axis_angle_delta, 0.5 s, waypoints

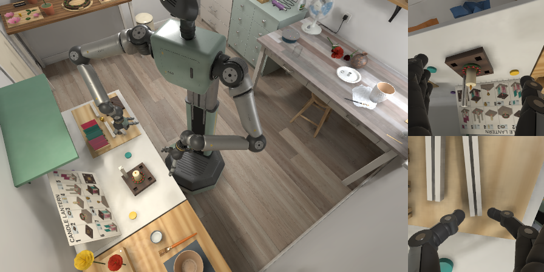R 301 -382 851, -6 -16 -99, -96 27 1, 32, tips 0 -25 144, 23 103 129, 0 24 146, -23 103 129. L 403 46 969, 35 -36 -86, 76 65 4, 126, tips 0 76 145, 23 -74 147, 0 -74 147, -23 -74 147. Base. Camera 819 434 2105, -49 -21 -84, -44 90 3

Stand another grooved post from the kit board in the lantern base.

right position: -0.1 -0.3 -2.3; rotation: 0.31 -0.95 0.07 0.1; gripper: 3.2; thumb: 0.0 0.0 0.0; index: 0.0 0.0 0.0; middle: 0.0 0.1 0.0; ring: 0.0 0.0 0.0
left position: 0.0 0.0 0.0; index: 0.0 0.0 0.0; middle: 0.0 0.0 0.0; ring: 0.0 0.0 0.0
base: 0.0 0.0 0.0
